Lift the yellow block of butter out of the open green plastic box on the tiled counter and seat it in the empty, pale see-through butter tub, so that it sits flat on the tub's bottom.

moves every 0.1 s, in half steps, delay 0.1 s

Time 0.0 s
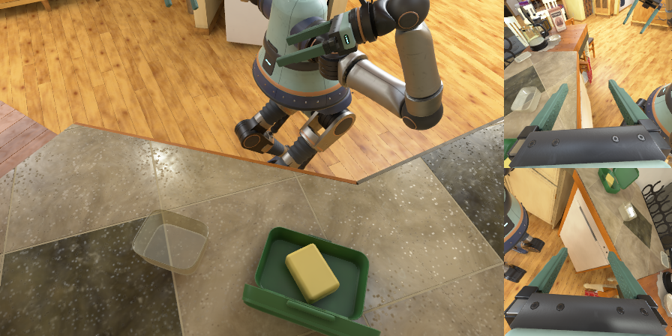C554 R456616479526564428432459439080e442633568 L519601403416549523531508595080e604634391

hold
L492506491500498500500
L479516476501494498500
L466524462503486495500
L459528451505474491500
L457528450507468492500
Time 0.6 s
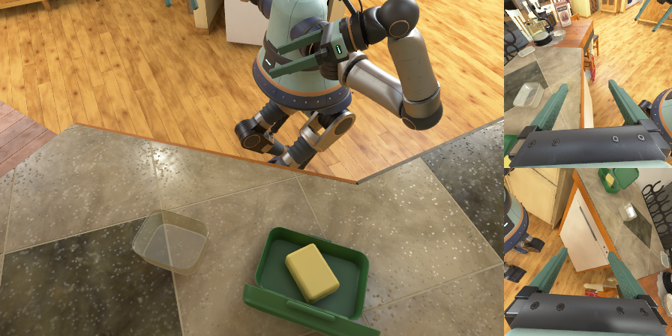C554 R456616479526564428432459439080e442633568 L512605395416552515520505598080e603634390

L459528454507470492500e462512478
L460526452505470491500e415538456
L456526447505466491500
L456526447508464491500
L457526450508466491500
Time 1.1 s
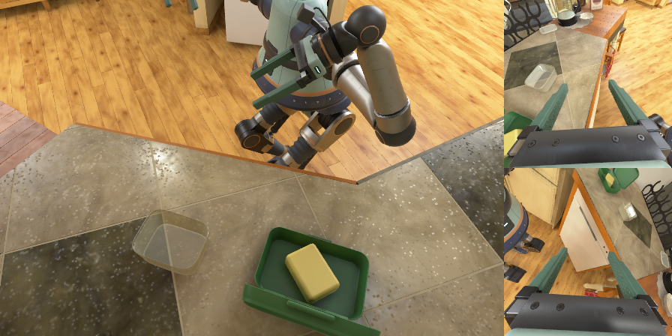C554 R456616479526564428432459439080e442633568 L501613382419558493490498599080e584640382

L456528447506466490500
L456528447506466490500
L458526448505466491500
L458528448505466491500
L458528448506466490500
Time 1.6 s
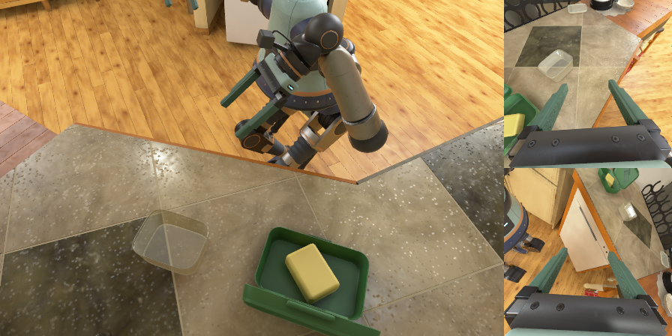C554 R456616479526564428432459439080e442633568 L489620368430567473459494591080e569641380

L458528448506464490500
L460530449506464490500e457488503
L461530450507466492500e461486503
L461530450507466492500e458488506
L461534450506466490500e447492509
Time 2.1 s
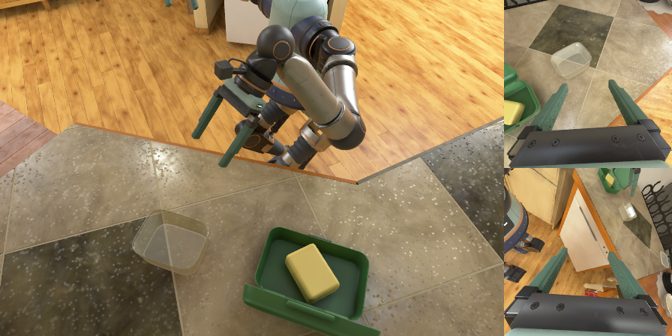C554 R456616479526564428432459439080e442633569 L477628354449575458431494572080e555638380

L465532452506466490500
L467534453505466491500
L467538453505466491500
L468542454506466490500
L472544456505468491500e450482520
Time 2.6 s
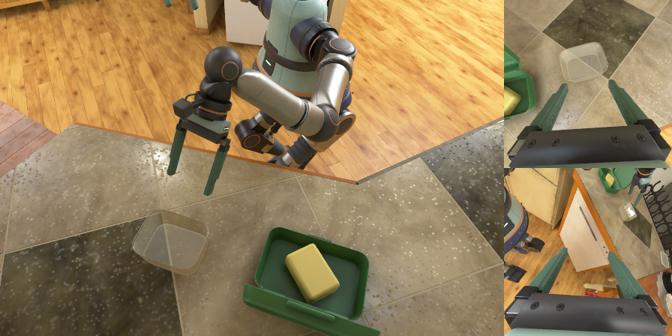C554 R456616479526564428432459439080e442633568 L468638341472582450411498546080e539635385

L476546457504474493500e464484519
L482544460502484497500
L485538471501492498500
L491526483
L497512494
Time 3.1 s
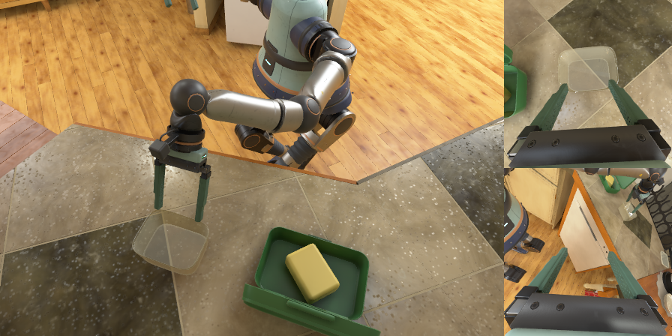C554 R456616479526564428432459439080e442633568 L463649332482584449406501533080e531633388

L499502497
hold
hold
L498514492
L496530484
L494540478500502500500
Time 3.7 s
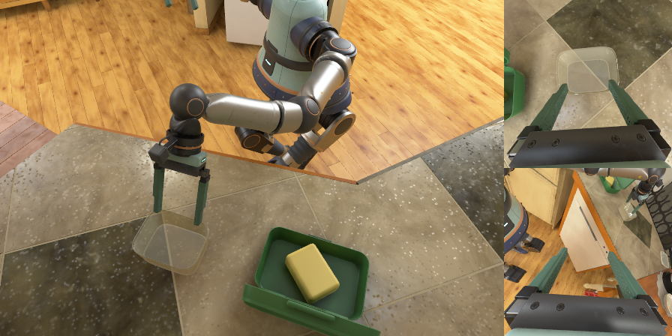C554 R456616480526564428432459439080e442633568 L463651331482584449406501534080e531634388

L493542475
L492538477
L494534483
L496528491
L499522497
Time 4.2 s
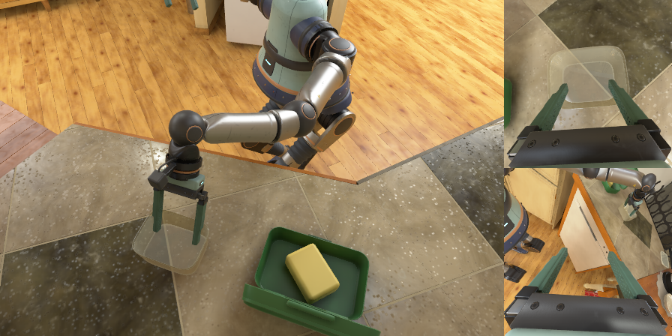C554 R456616479526564428432459439080e442633568 L461661325482584449406501534080e530638388

L501510505500496500500
L506504513500492500500
L509500517500484500500
L510500519500476500500
L508500523500470500500
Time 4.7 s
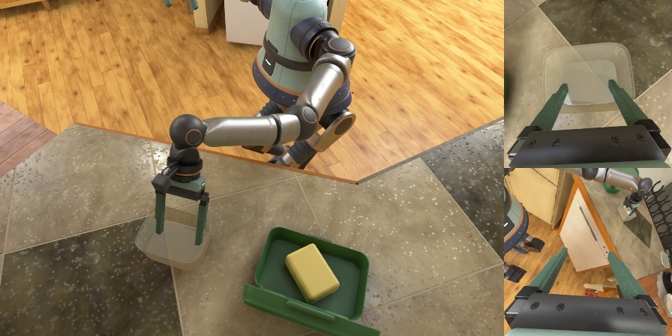C554 R456616479526564428432459439080e442633568 L462664328486584447403500526080e531639388

L509500524500468500500
L507498525500470500500
L506498522500472500500e482490511
L504500518500478500500e489484507
L502502513500484500500
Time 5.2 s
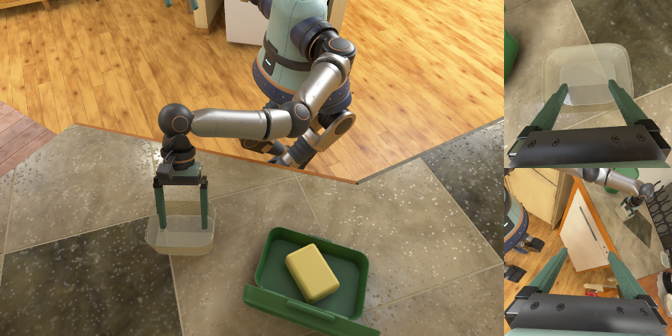C554 R456616479526564428432459439080e442633568 L464663334501584446400500498080e527637390

hold
L499500502500498500500
L500500500
hold
L500500500
R500492500e500492500 L500492500e500490500
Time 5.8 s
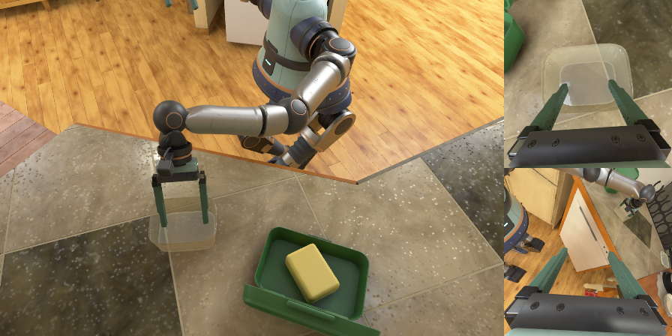C554 R456616479526564428432459439080e442633568 L464664335504584445400500493080e526637391

R500478500e500478500 L500478500e500476500
R500464500e500466500 L500464500e500466500
R500454500e499456497 L500454500e499458502
R500448500e500450496 L500448500e496452502
R500456500e501458498 L500456500e499458502
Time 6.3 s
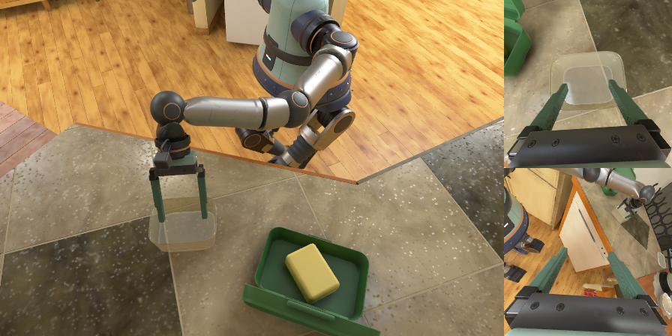C554 R456607479526564428432459439080e443623568 L464655335504584445400500493080e526627391

R500466500e500466500 L500466500e500466500
R500470500e499468502 L500470500e500468500
R500466500e500466500 L500466500e500464500
R500470500e499470502 L501468498e500468500
R500466500e499466502 L500466500e500464500
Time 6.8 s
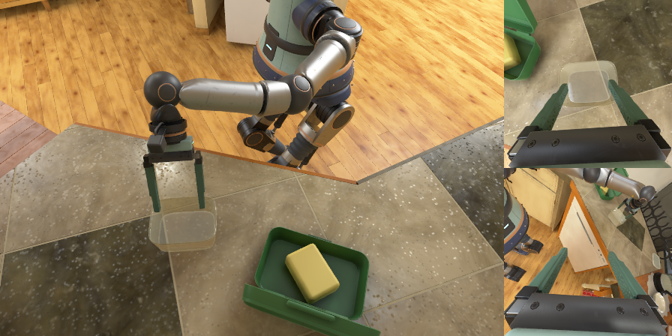C554 R456597479526564428432459439080e443613568 L464644335504584445400500493080e526618391

R500462500e500462500 L500464500e500462500
R500464500e500464500 L500462500e500464500
R500466500e500466500 L500466500e500466500
R498472499e499470502 L500472500e501470498
R500482500e499478506 L500482500e504476498
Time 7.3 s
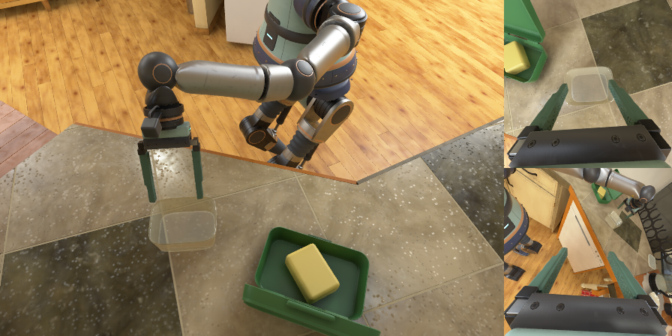C554 R456588479526564428432459439080e442604568 L464635335504584446400500493080e526608391

R500494500
hold
L500500500
hold
hold
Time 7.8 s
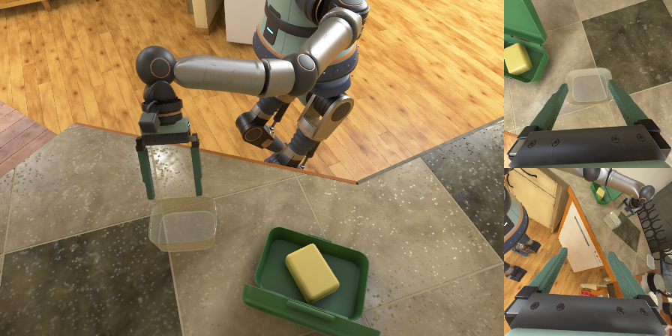C554 R455586479526564428432459439080e442603568 L464634335504584446400500493080e526607391

L520498493500498500500
L543498485500496500500
L570498478502490501500
L587498476504486500500e568500470
L597500475504484500500e577496470
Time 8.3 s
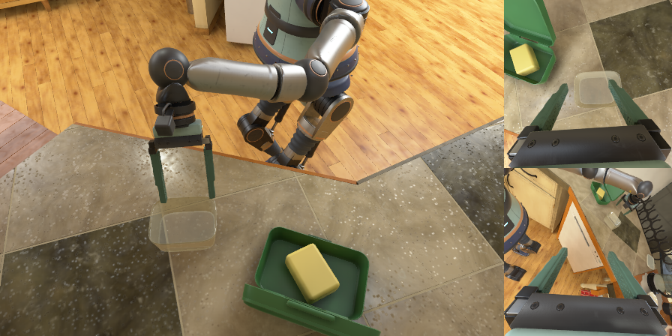C554 R456586479526564428432459439080e442603568 L476633331506584446401500488080e538608385

L599500476504482500500e573504477
L602502475504482500500e573508482
L600504474503482499500
L598508473502484501500
L596516472503484502500
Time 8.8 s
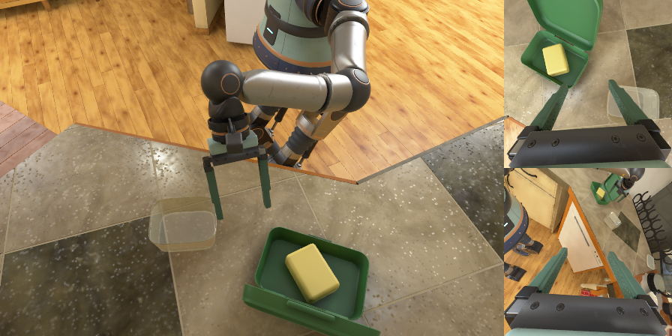C554 R456586479526564428432459439080e442603568 L503634324514586451404500472080e558610380

L594524468504482500500
L585532468503484499500
L571540469503486499500
L551544471502490501500
L530538476502494501500
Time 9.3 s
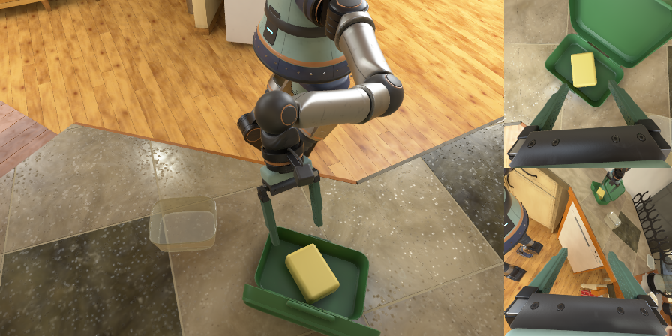C554 R456586479526564428432459439080e442603568 L525643316520587456409500459080e571612380

L516528484
L505514491
L501504498
hold
hold
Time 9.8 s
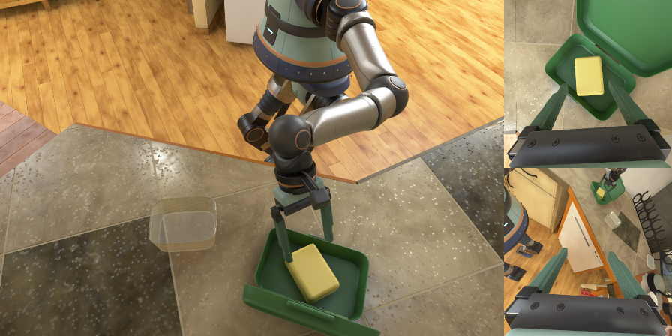C554 R456586479526564428432459439080e442603568 L528648313521588457410500457080e572613380

L502516492
L507532483
L510542478500502500500
L508544477
L507540479
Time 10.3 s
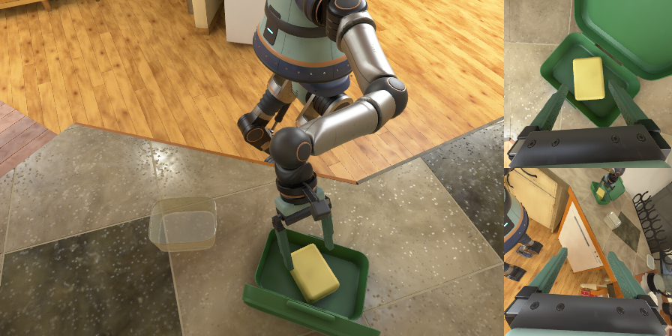C554 R456586479526564428432459439080e442603568 L530655309520588456409500458080e572615380

L507532483498500499497
L506522490
L503512495500500500497
L501504498
L501502498500500500497
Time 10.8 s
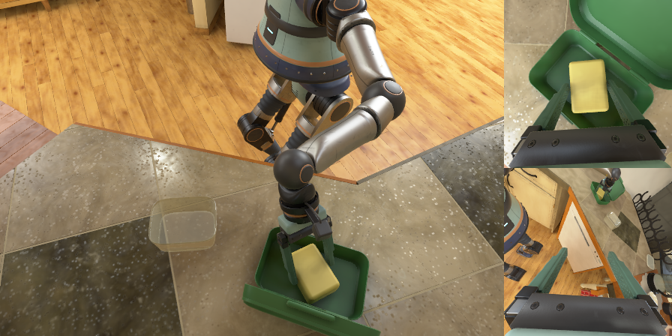C554 R456586479526564428432459439080e442603568 L531662306521588456409500458074e572616380

L500500500
L500500500500500500497
hold
L500500500500500500497
L500498500
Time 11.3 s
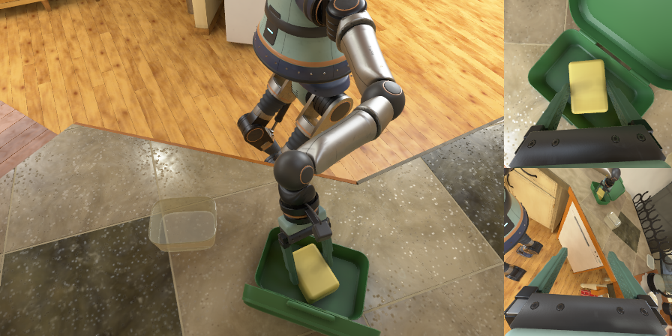C554 R456586479526564428432459439080e442603568 L531662306521587456409500458068e572616380

L500486500500500500497
L500472500
L499450502
L495434504500502500500
L479430509500512500497
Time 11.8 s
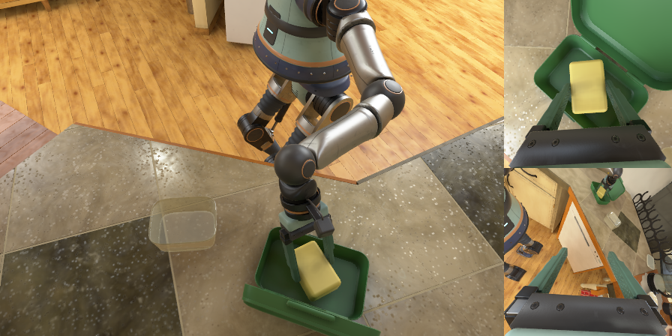C554 R456586479526564428432459439080e442603568 L531654306520588456409500458067e571614380

L462438515500522500500
L455456518500530500500
L459474516500536500496
L463486513500536500509
L462490515500536500490
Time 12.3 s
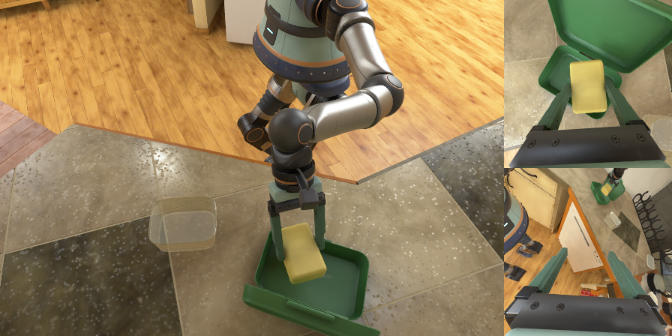C554 R456586479526564428432459439080e442603568 L521642309509588452402500482065e570612380

L461490517500536500500
L462490515500536500509
L460494514500538500500
L470498513500528500500
L487500506500512500500
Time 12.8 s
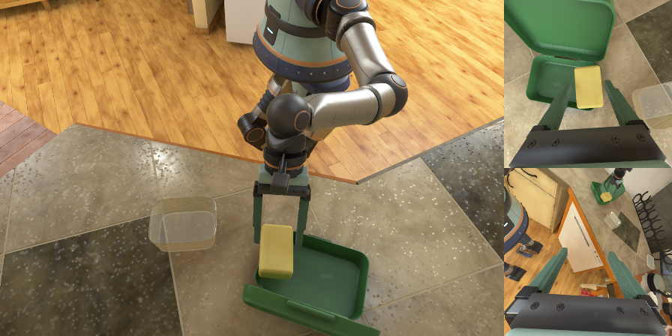C554 R456586479526564428432459439080e442603568 L511640314493587452401501516065e572612380

hold
hold
L514506492500506500515
L525512484500514500500
L529518482502524501500
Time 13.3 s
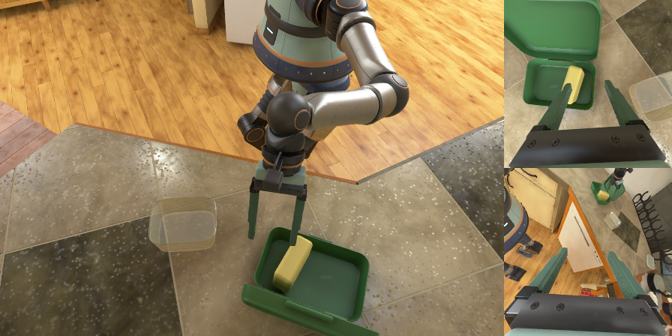C554 R455586479526564428432459439080e442603568 L512641313490587452403501522073e575612380

L526522483503532499500
L524528486503536499500
L520534489502534501500
L521542487502524501500
L521544487502514501500
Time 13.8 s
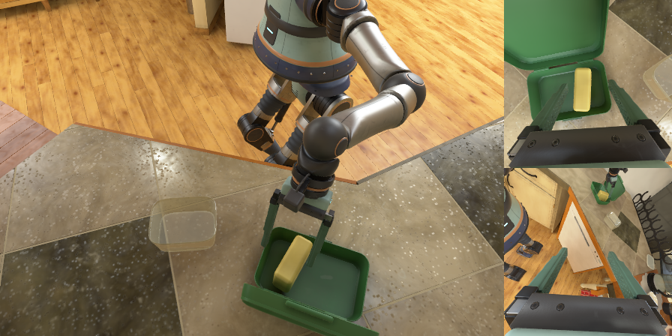C554 R456586479526564428432459439080e442603568 L518648309477588459413500549080e583612382

L521536487
L521520487
L520504489
L519492490
L519486490
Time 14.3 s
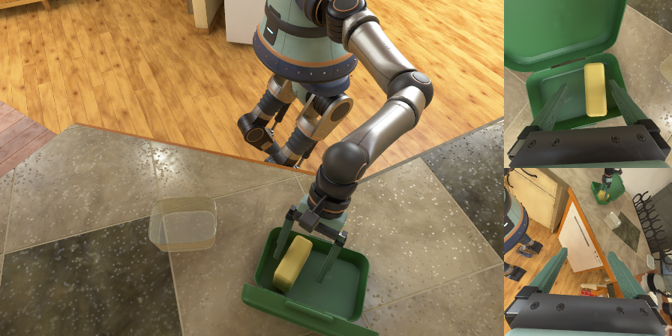C554 R456586479526564428432459439080e442603568 L524655305475588460415500553080e586612383

L520486489
L525488484
L525490484
L521492487
L515494490
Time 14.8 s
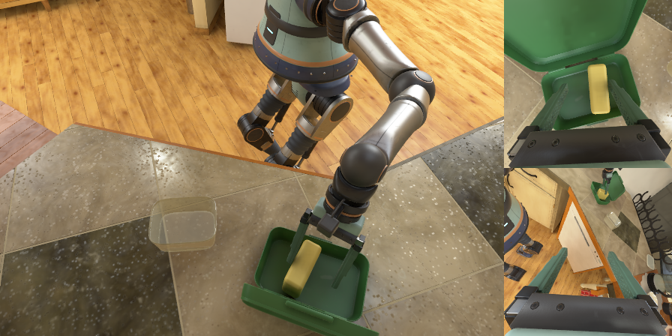C554 R456586479526564428432459439080e442603568 L530652302475588460415500553080e586612383

L508498493
hold
L500500500
hold
L499502502
L494506506
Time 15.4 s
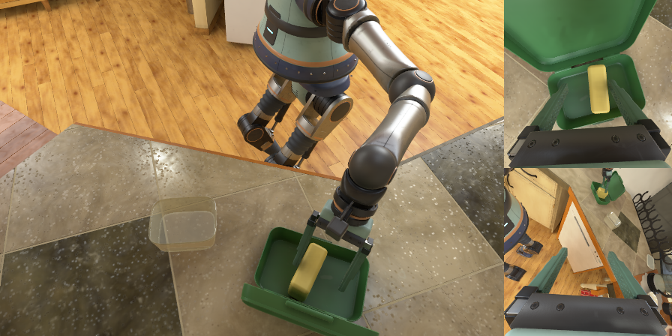C554 R456586479526564428432459439080e442603568 L532651301475588460415500552080e586612383

L487514511501500498490
L485522514
L485526514503500499478
L490530510504500498500
L494530506502500497480
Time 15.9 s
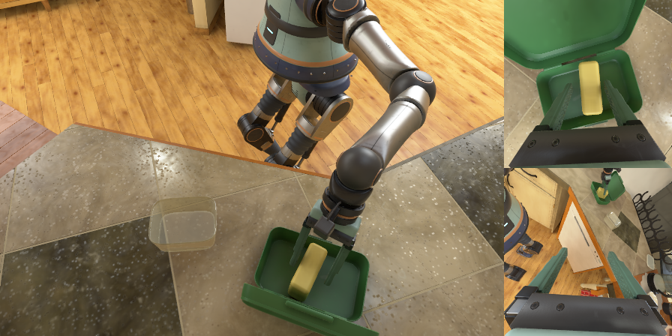C554 R456586479526564428432459439080e442603568 L528657304477589462415500552052e586612383

L497518501495500488500
L500504500489500480500
L500498500485500473500
L503498499483500470500
L503498499483500470500
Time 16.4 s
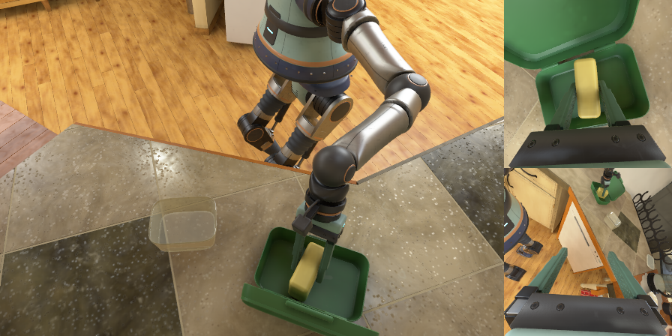C554 R456586479526564428432459439080e442603568 L528659304494588452417522551041e584614382

L501500498483500470500
L502502497481500469500
L501502498482500471500
L503502499482500471500
L503502499483500470500
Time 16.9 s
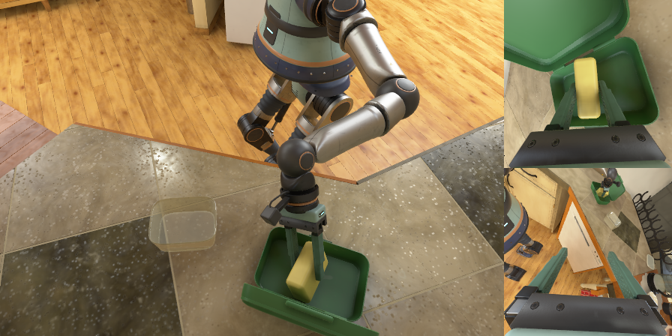C554 R456586479526564428432459439080e442603568 L528659304517577438427552545041e578616381

L503502499484500472500
L500502500486500476500
L499496506492500486500
L495488513498500496513
L495478518
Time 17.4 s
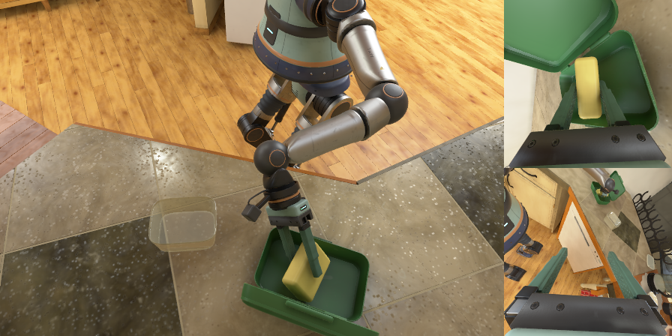C554 R455586479526564428432459439080e442603568 L528658305529566431438568538041e574618380

L492474523501500503526
L492478523506500513500
L494484519514500524520
L496486516517500530500
L497486514518500533500
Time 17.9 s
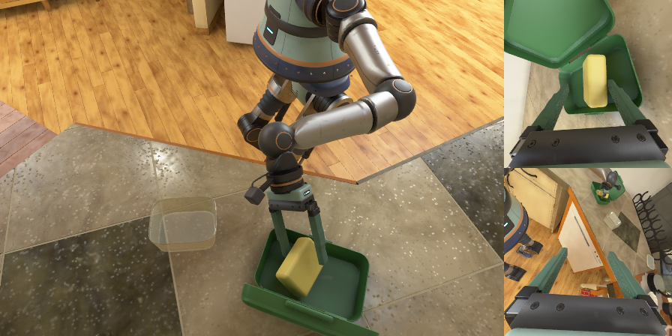C554 R456586479526564428432459439080e442603568 L526653311518575437428554544080e579615381

L500488512518500533500
L503488511519500531500
L505488507517502530500
L506490506516502532500
L510494503516500532500
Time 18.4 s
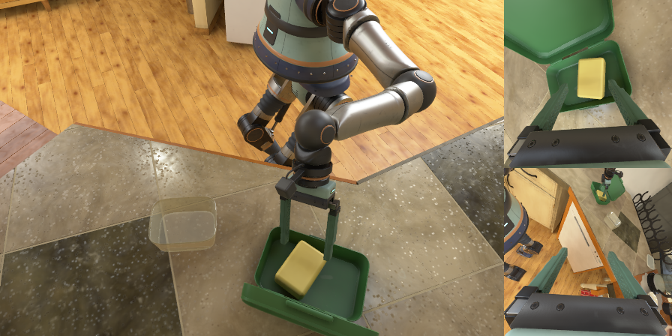C554 R456586479526564428432459439080e442603568 L527649313493586450417522551080e589611384

L511498501517500530500
L510502499514500524500
L509504496509500517500
L506504497504500509500
hold
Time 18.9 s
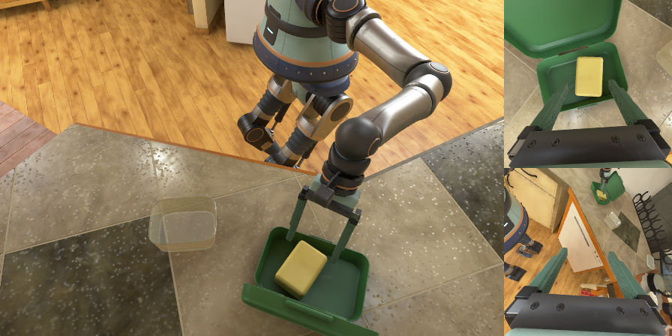C554 R456586479526564428432459439080e442603568 L530649313476588460414501552080e595609386

L500500500
hold
L498502499500502500497
L497516494500510500496
L493532489499516502500
L488544484497516501500
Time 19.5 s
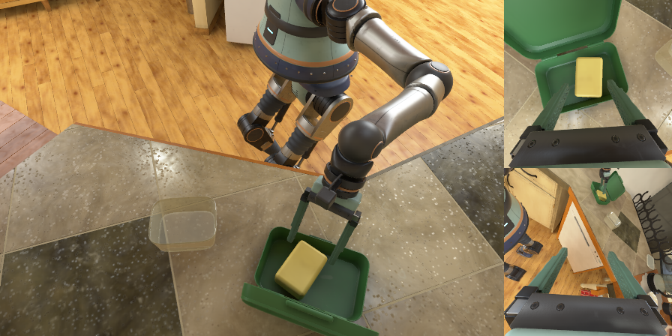C554 R456586479526564428432459439080e442603568 L529652312473588461417500556076e595609386

L486548480497514501500
L487544483
L487534486500502500497
L492524491500500500496
L495516493
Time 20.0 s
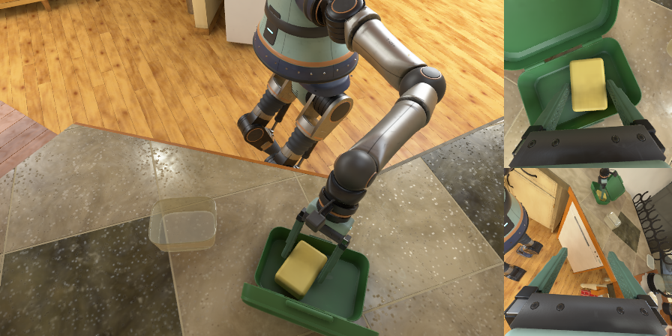C554 R456586479526564428432459439080e442603568 L525663308470588462422500563072e591612384

L499506497500500500497
hold
L500498500500500500497
hold
hold
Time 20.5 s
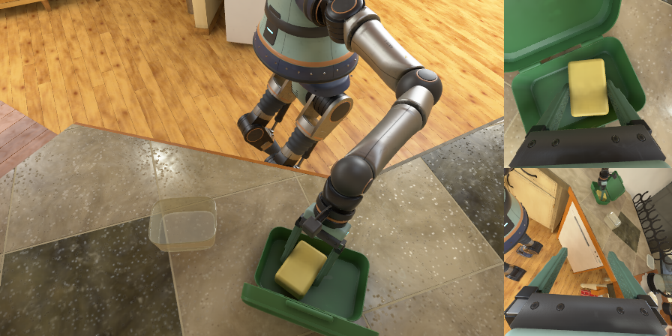C554 R456586479526564428432459439080e442603568 L525664307470588462422500563067e590612384

L500500500500500500497
hold
L500500500
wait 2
L500498500
L500494500
L500486500
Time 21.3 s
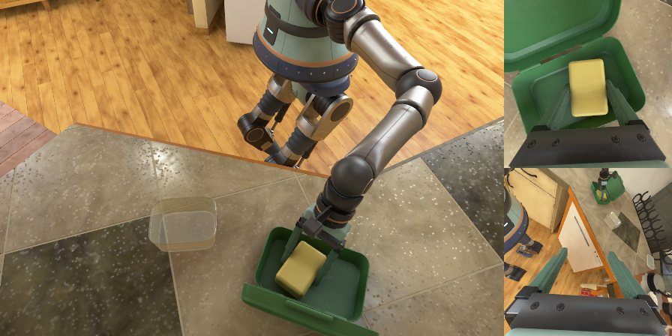C554 R456586479526564428432459439080e442603568 L525664307470588463422500563064e590612384

L500478500
L500478500
L500480500
L500486500
hold
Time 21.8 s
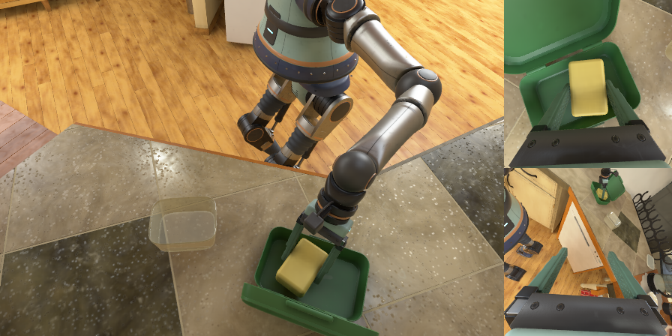C554 R456586479526564428432459439080e442603568 L525659307470588463422500563064e590612384

hold
hold
L500486500500500500497
L499472502500500500508
L493452505500502500500
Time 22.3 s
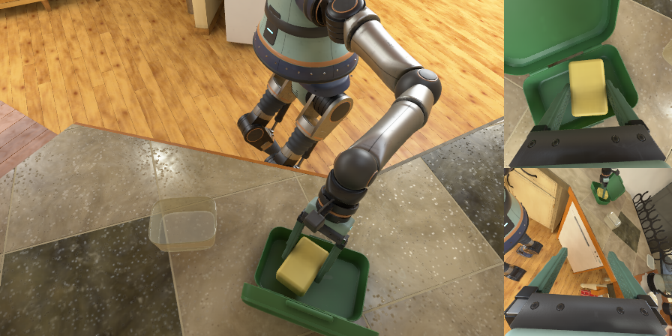C554 R456586479526564428432459439080e442603568 L525657307470588463422500563064e590612384

L479440509500506500500
L456444516500516500500
L431456528500526500500
Re501500498 L419468532500532500500e456496489
L416478535499536502500
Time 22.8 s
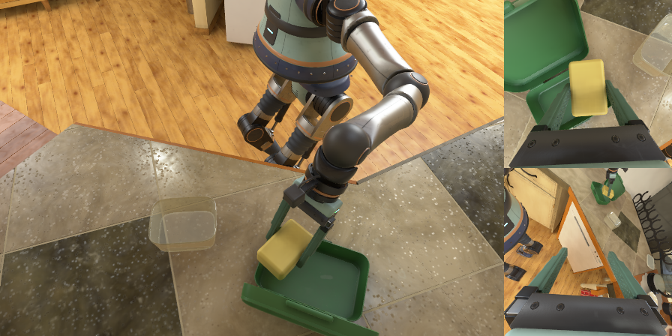C554 R455586479526564428432459439080e442603568 L512644312464588469434500576064e581612381

L413484536499538502500
L413492536500538500500
L413494536500536500500
L415496537500536500500
L413496536500536500500
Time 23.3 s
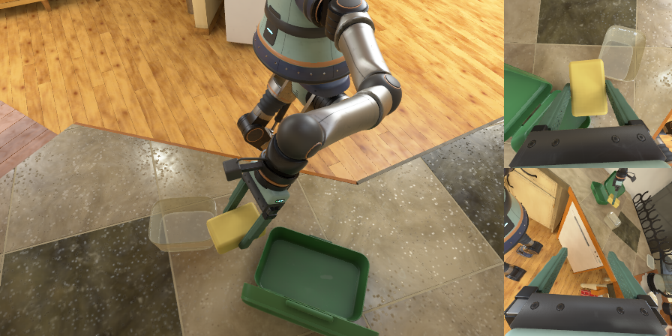C554 R456586479526564428432459439080e442603568 L488641322455588483465500594064e564611380

L416498535500536500500
L415504537499534502500
L418508534499530502500
L437516526500520500500
L458522517500508500500
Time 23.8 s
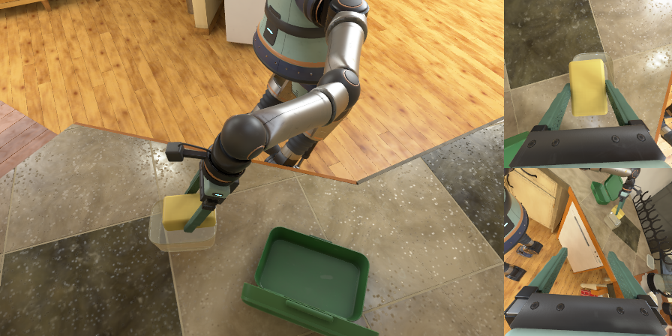C554 R455586479526564428432459439080e442603568 L466643332452588497493500600064e544609383

L480520507
L496514502
L502508501
hold
L500496500500502500500
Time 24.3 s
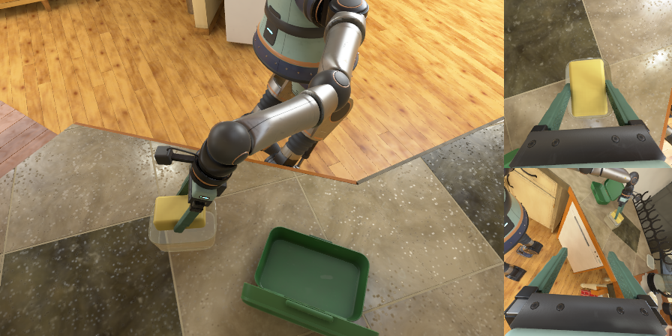C554 R455586479526564428432459439080e442603568 L464647333452588497494500600064e543611383

hold
hold
L502516501
L501532503
L502544501
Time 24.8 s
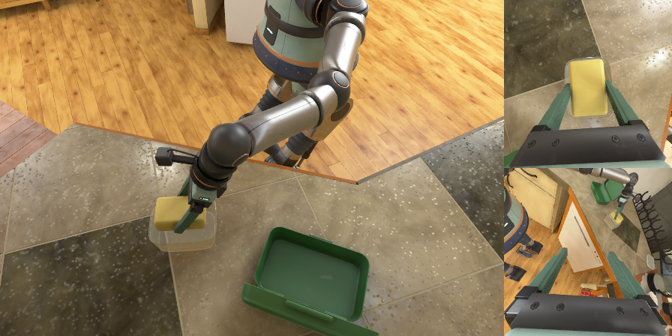C554 R456586479526564428432459439080e442603568 L464651333452588497495500600064e544613383

L500546500
L500542500
L500532500
L502524501
L502518501
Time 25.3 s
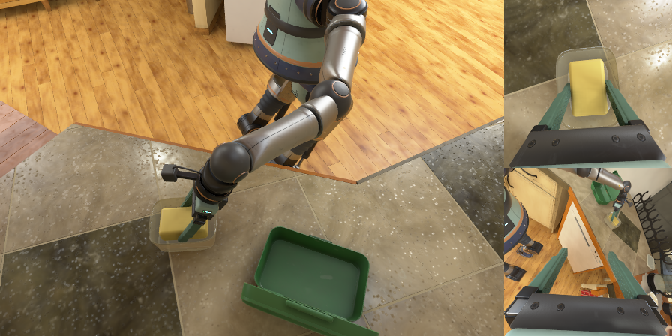C554 R456586479526564428432459439080e442603568 L464661333452588497495500600064e545618383

L502514501
L500510500
hold
hold
L500500500
L501502498500500500510
